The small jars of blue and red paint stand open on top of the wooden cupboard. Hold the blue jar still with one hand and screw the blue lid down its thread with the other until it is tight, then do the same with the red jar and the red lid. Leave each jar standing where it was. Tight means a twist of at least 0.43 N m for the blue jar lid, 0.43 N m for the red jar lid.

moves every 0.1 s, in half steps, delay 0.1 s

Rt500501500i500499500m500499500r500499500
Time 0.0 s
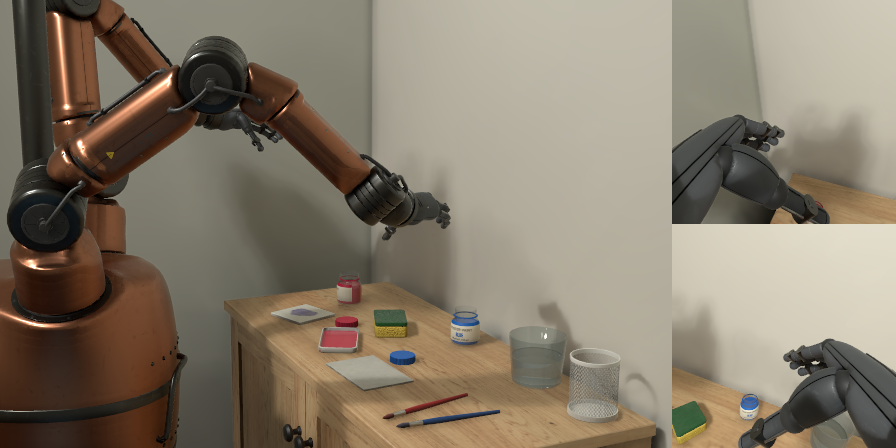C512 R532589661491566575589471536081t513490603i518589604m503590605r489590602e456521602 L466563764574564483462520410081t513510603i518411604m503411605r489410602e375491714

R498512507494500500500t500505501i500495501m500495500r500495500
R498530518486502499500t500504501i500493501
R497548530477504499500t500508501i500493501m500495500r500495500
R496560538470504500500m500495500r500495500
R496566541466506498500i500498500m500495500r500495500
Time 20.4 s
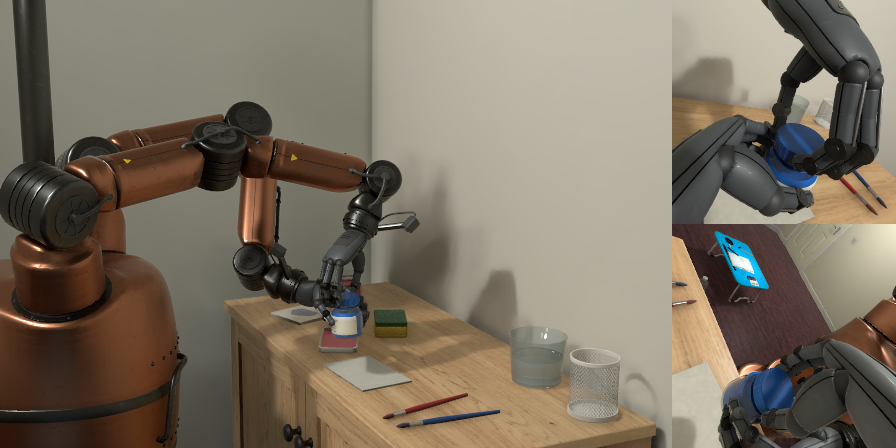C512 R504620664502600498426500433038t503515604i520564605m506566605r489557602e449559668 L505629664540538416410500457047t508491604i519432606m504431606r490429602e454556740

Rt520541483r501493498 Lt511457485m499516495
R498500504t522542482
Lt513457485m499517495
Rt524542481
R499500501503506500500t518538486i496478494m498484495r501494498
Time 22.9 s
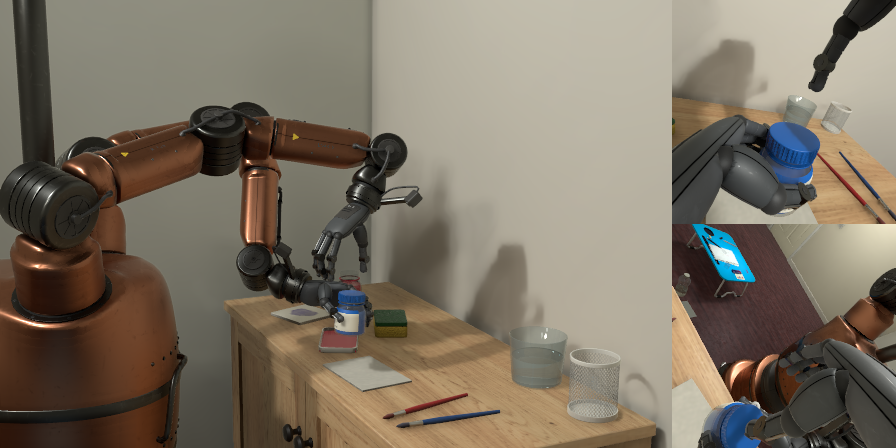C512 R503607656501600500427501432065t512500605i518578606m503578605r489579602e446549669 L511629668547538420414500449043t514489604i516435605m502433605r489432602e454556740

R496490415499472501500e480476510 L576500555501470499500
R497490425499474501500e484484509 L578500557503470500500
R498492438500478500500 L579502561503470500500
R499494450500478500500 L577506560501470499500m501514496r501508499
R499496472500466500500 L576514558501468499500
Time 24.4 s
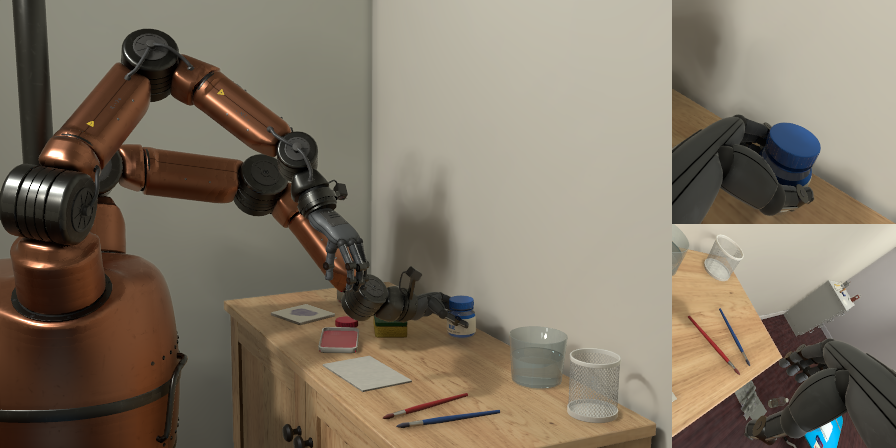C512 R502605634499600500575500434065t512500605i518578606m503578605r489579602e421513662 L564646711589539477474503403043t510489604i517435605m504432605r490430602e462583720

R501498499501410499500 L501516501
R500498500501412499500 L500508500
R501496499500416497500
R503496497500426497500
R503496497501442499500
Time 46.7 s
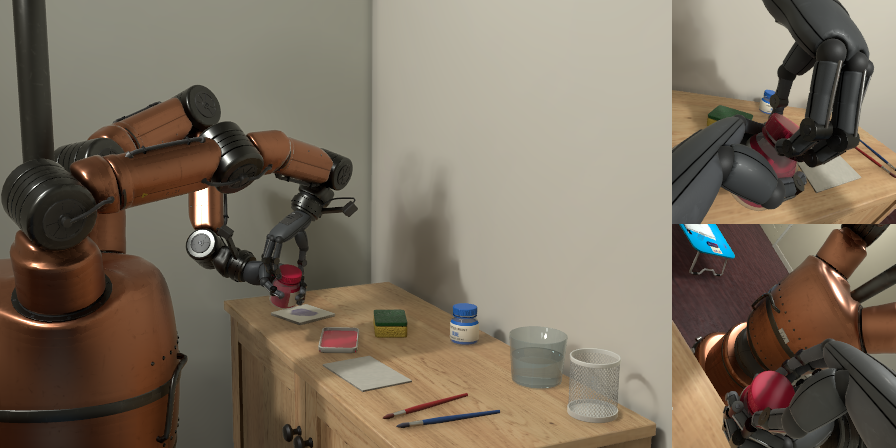C512 R476620704498600498419497441039t512509605i516561606m503560604r490552602e454559663 L477629701537538415408500460026t513476602i518434606m503441604r489435602e423549767

R502502493
hold
Lr501500500
Re506508495
R502502493497508500500
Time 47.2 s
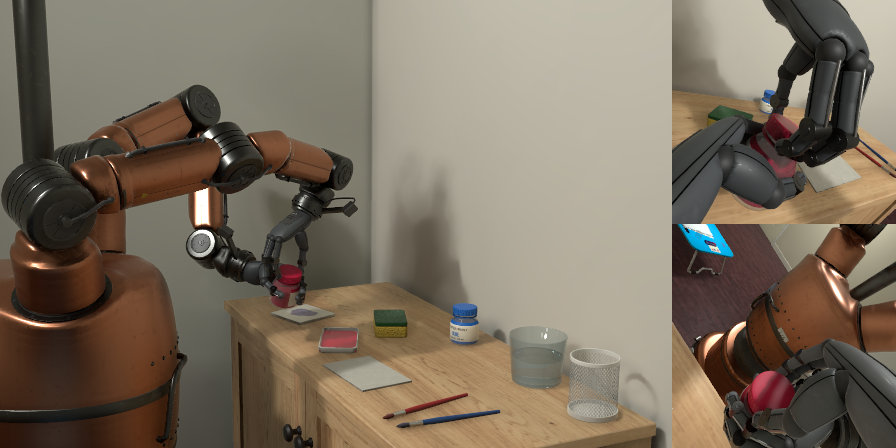C512 R476620704499600498419497441039t511509604i516561606m503560604r490552602e454559663 L477629701537538415408500460026t513476602i518434606m503441604r490436602e423549767

R502502493497516500500
R502502493496520498500
R503502495496520498500e511508482 Li498513499r500502500
R503502495497516500500t514545484m500487497r500496499
hold
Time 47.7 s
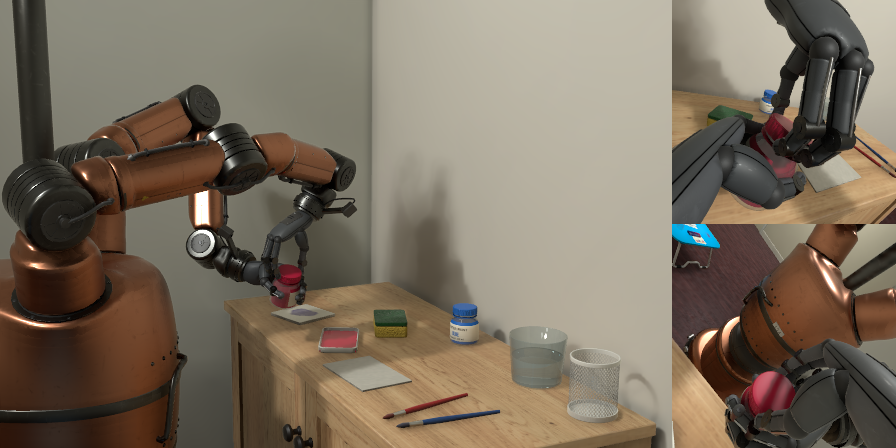C512 R476620704499600497413498452039t508509604i516561606m504561604r490554602e456560660 L477629701537538415408500460026t512476602i518434606m503441604r490436602e423549767

Rt517545483r500495498 Lt504473490r499500500
hold
hold
R503502495499512499500
R503502495499520499500
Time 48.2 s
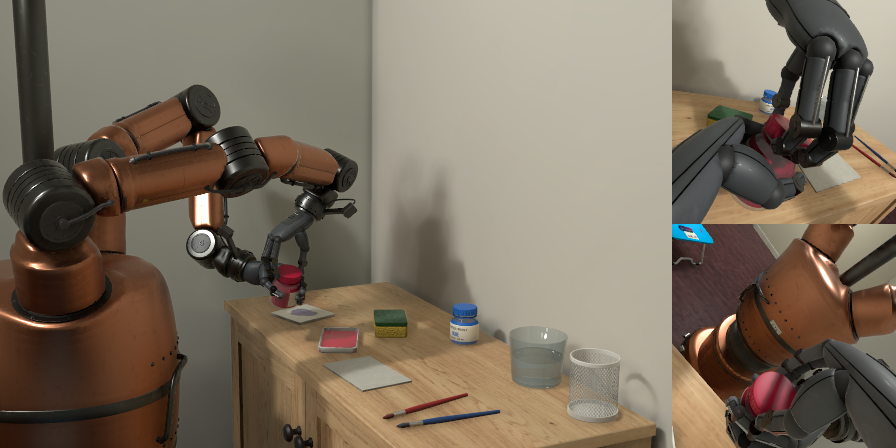C512 R476620704499600497411498455039t508509604i516561606m503561605r489553601e457560659 L477629701536538415408500461026t512476602i518434606m503442603r489435602e423549767

R502502493497518500500t518545483
Rr501494498 Lt505473490m502512495r500502499
L498498507500496500500
hold
hold
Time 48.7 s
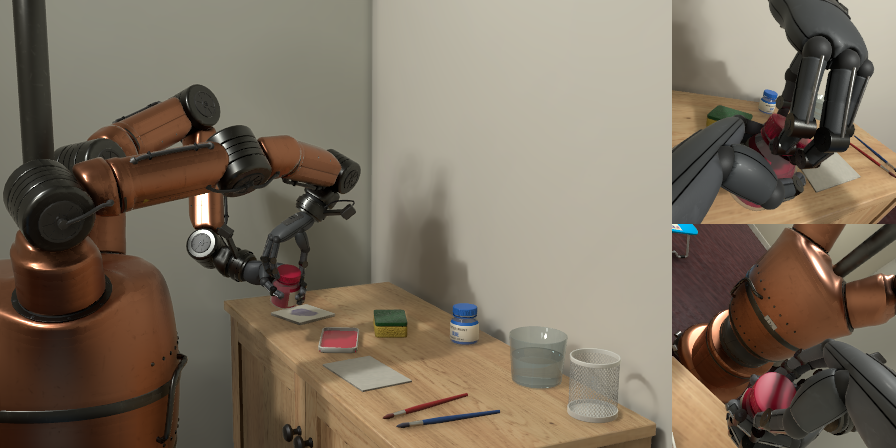C512 R476620704498600497408497460039t510509604i517560605m503561605r489554601e458560658 L477629701536538415408500461025t511476602i518434606m504442604r489436601e423548767

Rt514538489i500481494m500489497r501495499
Rt506515498i500492498m500496499r500498500 Lt506473490m500511495r500503500
Rt500499500i500501500m500501500r500501500
Rt500497500i499503500m500503500r500503500
Rt502496500i499506500m500505500r500505500 Lt505473490i498513498r500499500
Rt504491499i500515500m500515500r500520500
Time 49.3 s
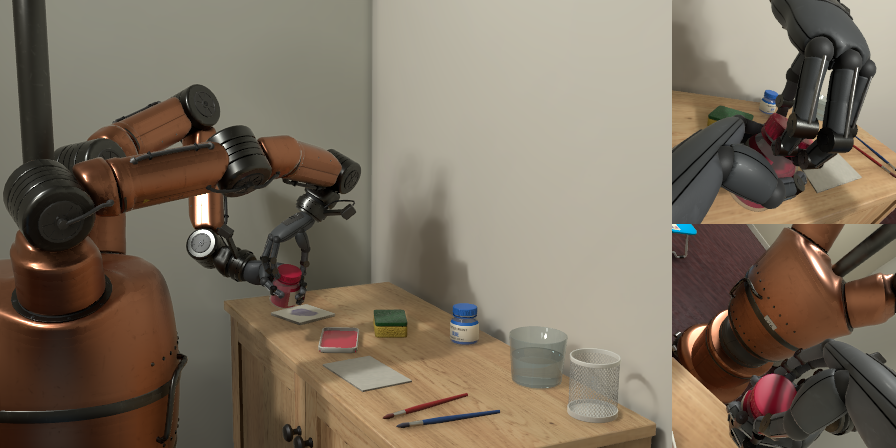C512 R476620703498600497408497461045t508505604i517562605m503563605r488556602e458560658 L478629702537538415408500460025t514476602i517434606m504442603r489437601e423549767

R501500499t505490499i501516500m500514500r500522500
Rt503495500i501511500r501518500 Li500511499
Rt501501500 Lt502474490r501501500
Rt500503501r501502500
R500496500t500503501
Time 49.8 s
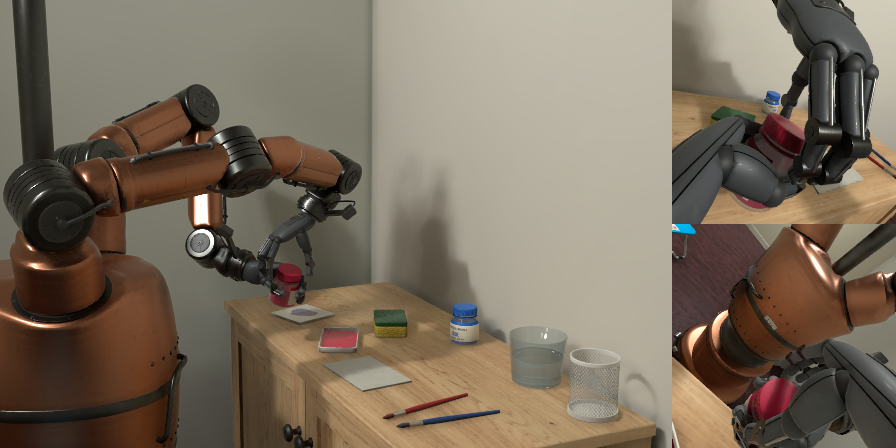C512 R476620703498600496408497462067t513499604i517578606m503578605r489579602e458560658 L477629702538538415409500459024t515475602i517435605m504442603r490436601e423549767

R500476500
R499452501 Lr500499500
R499442501
R500446503
R500464500 Lt501474490r500501500
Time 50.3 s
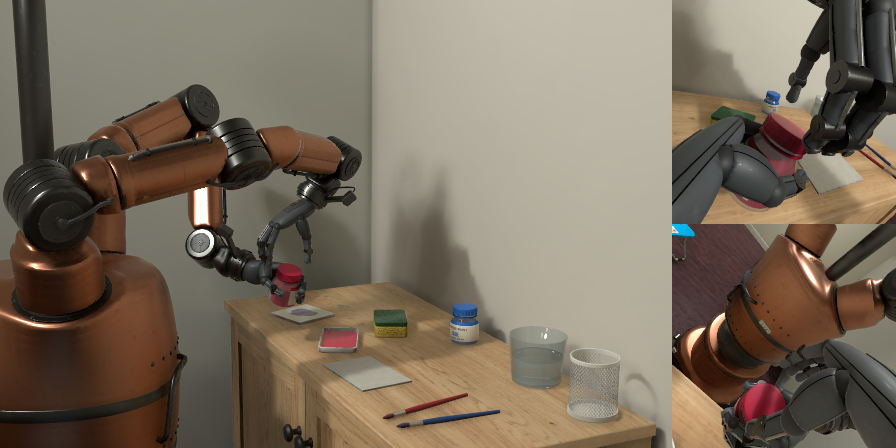C512 R476611703499600496408497462065t513500605i517578606m503578605r489579602e457555658 L477629702538538415409500459024t515475602i517435605m504442603r490436601e423549767

R500486500
hold
hold
R499500499500480500500t500503500i500497500m500497501r500496500 Lr500499500
R499500499501460501500t500504500i500499500m500498500e477500531
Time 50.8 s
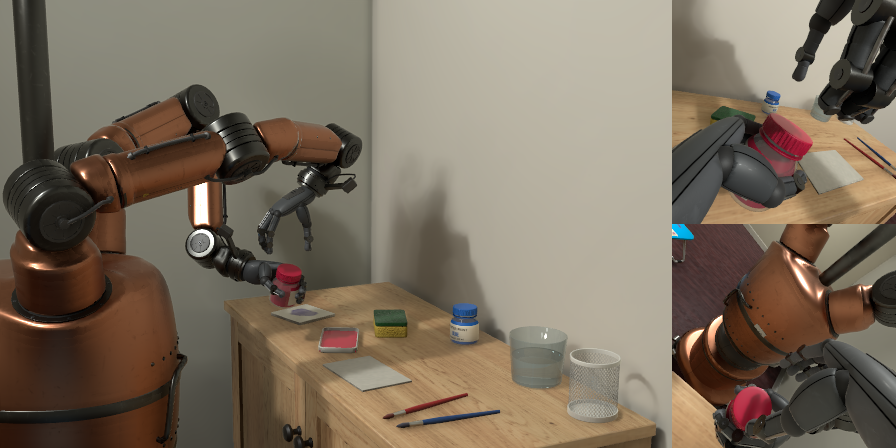C512 R477608704499600496408497460065t513500605i517578606m503578605r489579602e456555659 L477629702538538415409500459024t513475602i517435605m504442603r490436601e423549767

R499500501501450501500t500502500i500498500m500497501e464492543
R499500501500448500500t500512500i500494500m500496500e457482541 Lr500502500
R499498501500446500500t500501500i500498500m500499500
R500498500501442501500t500511499i500495500m500496499
R499500499501426501500t500495500i500502500m500501500 Lr500498500
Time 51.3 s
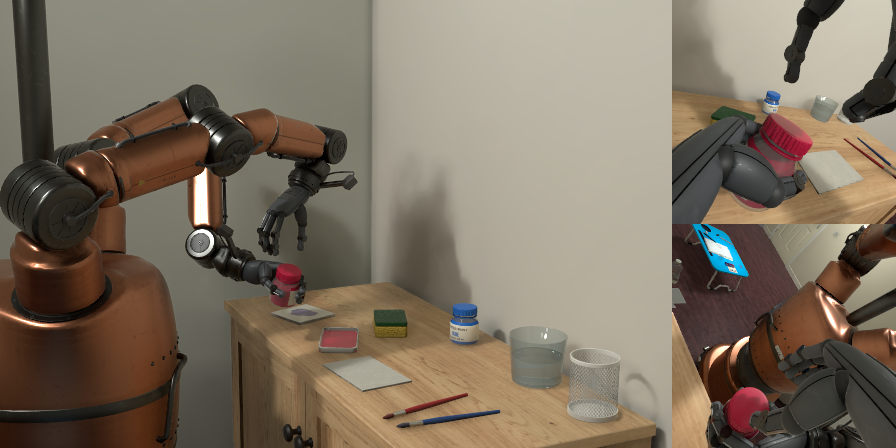C512 R476608704499600496437496423053t513508605i517573606m503574605r489575602e447551668 L477629702538538415409500459024t513475602i517435605m504442603r490437602e423549767

R500498500501412501500
R499498501501406501500
R499500501501404501500 Lr500503500
R499500499500404503500e477428480 Lr500505500
R499498499501406504500
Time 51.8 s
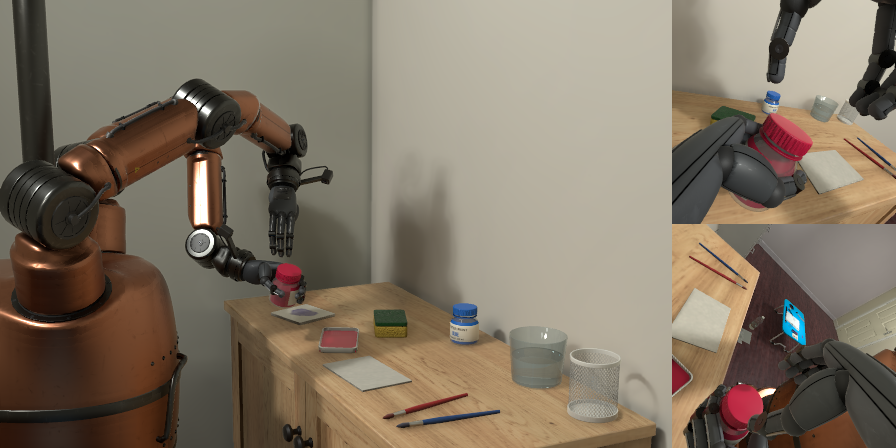C512 R477608704499600497514497401058t513504605i517574606m503574605r489575602e442535665 L477629702538538415409500459024t513475602i517435605m504442603r490436602e423549767

R499498499503406503500 Lr500497500
R500498500501404501500
R500498500500404503500
R499500499500408503500 Lt502475491r500503500
R499500499501418501500 Lr500506500
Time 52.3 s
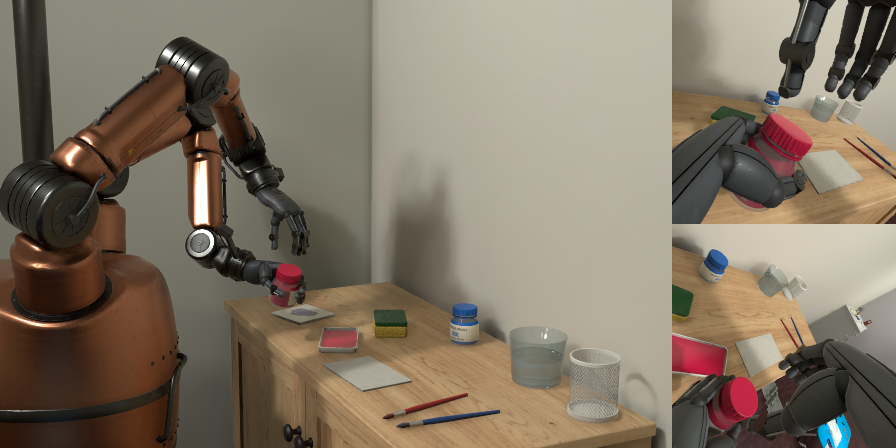C512 R477607704499600496586499449058t513504605i517574606m503574605r489575602e441519653 L477629702538538415409500459024t513475602i517435605m504442603r490434602e423549767

R500502497505434503500
R504510499516462509500 Lr500497500
R509518498526488517500
R513522496530500522500
R511522498530502522500 Lr500502500
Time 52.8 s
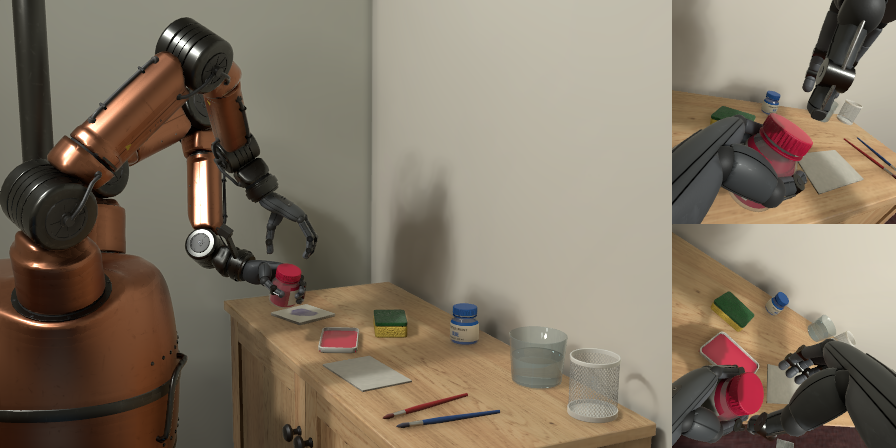C512 R478611704488599512598513488058t513504605i517574606m503574605r489575602e446516640 L477629702538538415409500459024t513475602i517435605m504442603r490434602e423549767

R507528499526502517500 Lr500506499
R503530503519502512500e516512488
R498530504509502508500 Lr500497500
R494526505503500503500
R496514504
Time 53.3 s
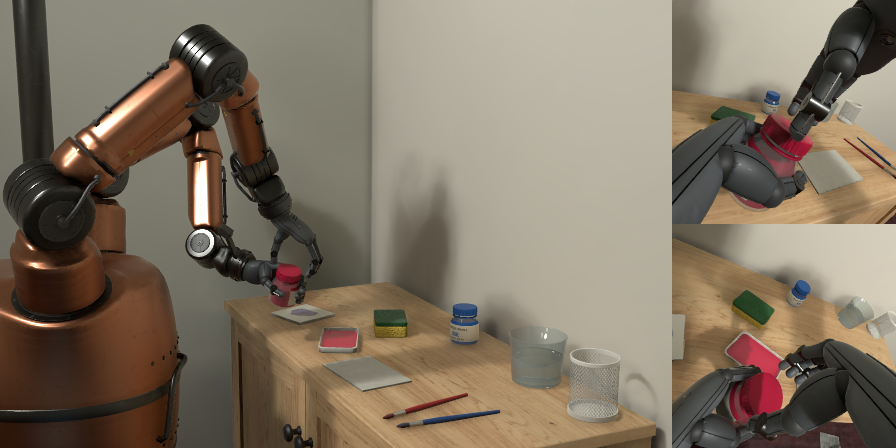C512 R478618705478594526596525489058t513504605i517574606m503574605r489575602e450519637 L477629702538538415409500459024t513475602i517435605m504442603r490436601e423549767

R499504501 Lr500504500
hold
hold
R496504498i500502500r500498500 Lm500512495r500497500
R493506498t500508500i500496500m500497500
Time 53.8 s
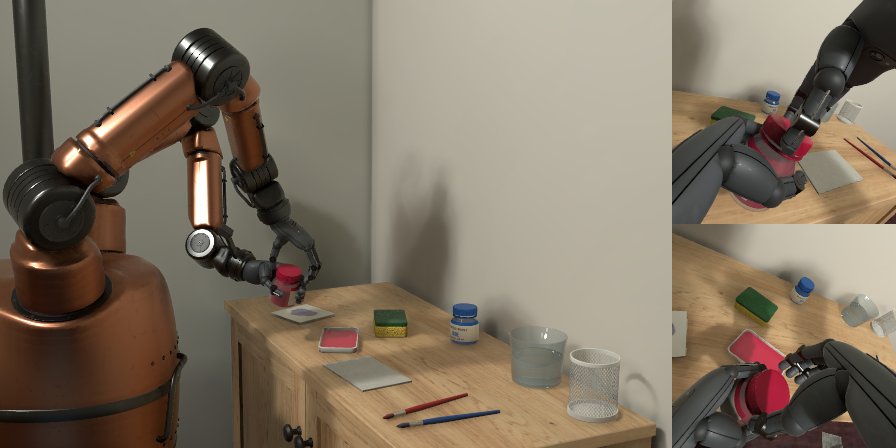C512 R477619705478594526596525490058t513504605i517575606m503574605r489575602e451520637 L477629702538538415409500459024t513475602i517435605m504442603r490437602e423549767

R493504498t500502500i500498500m500499500r500499500
Rt500512500i500494500m500496500 Li500511500r500503500
Rt500498500i500501500m501500500 Lr500506500
R500500500m500501500
Rt500497500i500497500m500495500r500495500 Li500513499m500511495r500497500
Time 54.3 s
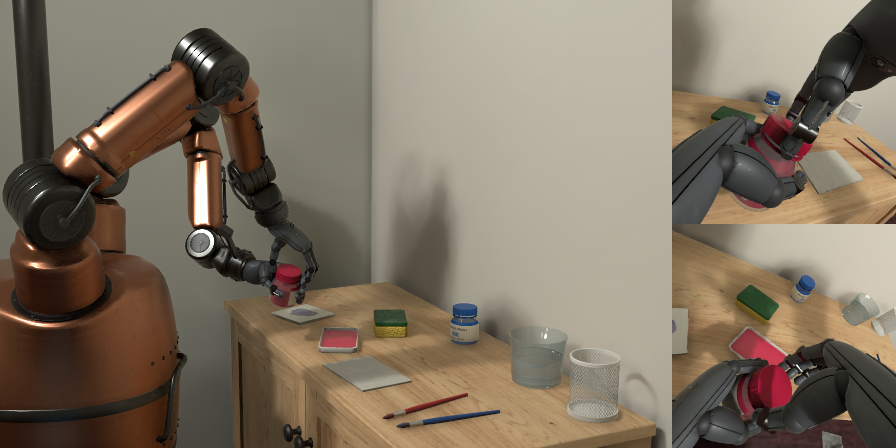C512 R477620705478594526596525490049t513510605i517572606m504572605r489574602e450520638 L477629702538538415409500459025t513475602i517434606m504442603r490438602e423549767

Rt500496500i500497500m500495500
Rm500495500r500495500
Ri500496500m500495500r500495500 Lr500502500
Rt500496500m500495500r500495500 Lr500506499
Rt500496499i500496499m500495499r500495500
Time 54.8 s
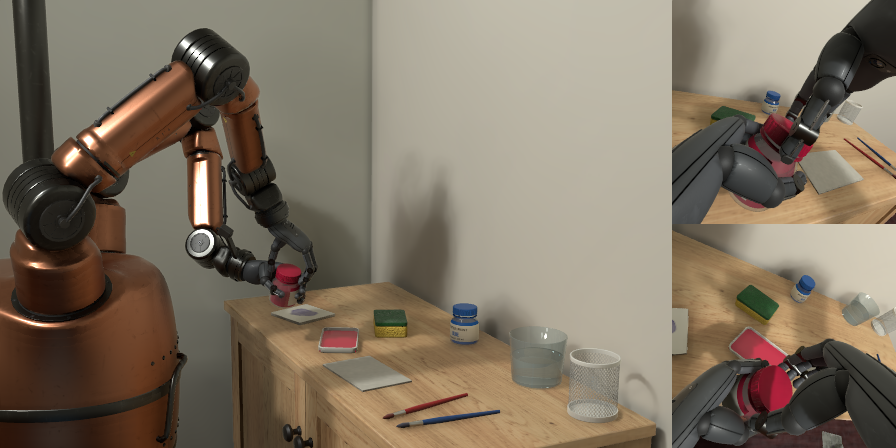C512 R477620705478594526596525490049t513505605i517568606m503566606r490567602e450520638 L477629702538538415409500459025t513476602i518435606m504442603r490436602e423549767

Ri500499499m500499499r500494500 Lt504474491r500497500
Rt500509500i500494499m500497499
Rt501525498i500487498m500493498
Rt503539493i500479495m500489497 Lt503474490r500503500
Rt503536490i500478494m500489497 Lr500506500
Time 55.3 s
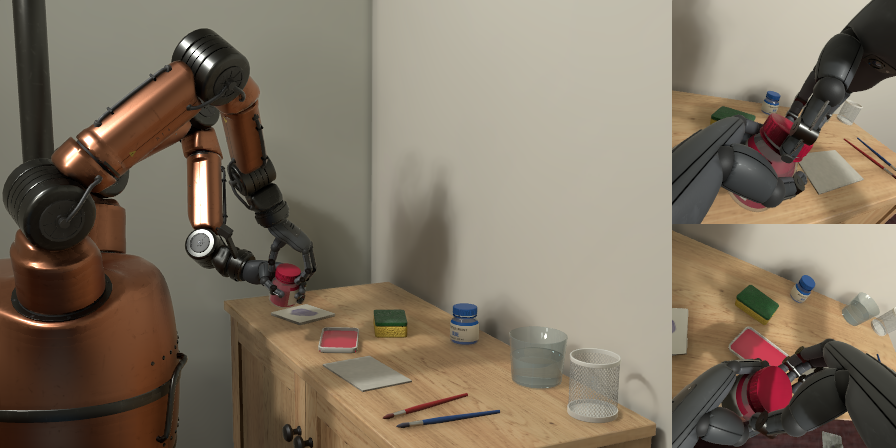C512 R477620705478594526596525490040t512511605i517564605m503563605r490560602e450520638 L477629702538537415409500459025t513476603i518435606m504442603r490434602e423549767

Rt504539486i499472491m501483495r500497500
R500498500500502500500i499471491m501482495r500493500 Lr500497500
R500498500497514503500i499470491r500493500
R497498500495524507500i500471491
R496498501494530508500 Lr500502500
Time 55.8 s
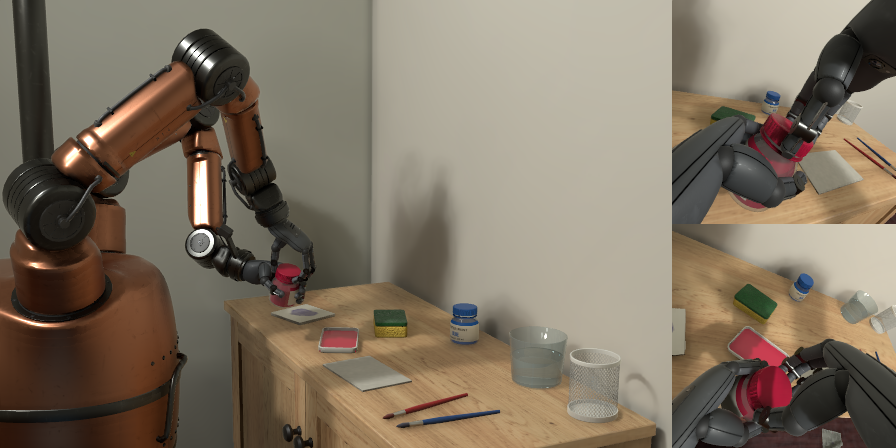C512 R477620705479594526595526483038t511511605i517563605m503561605r490554602e450520639 L477629702538538415409500459025t513476602i518435606m504442603r490435602e423548767

R496498498492532509500 Lt504474490r500506499
R494500500492532509500t509540486m500482494
R494500500492530509500 Lr500497500
R494498500495520507500t514540486r501494498
Rt517540486m500481493
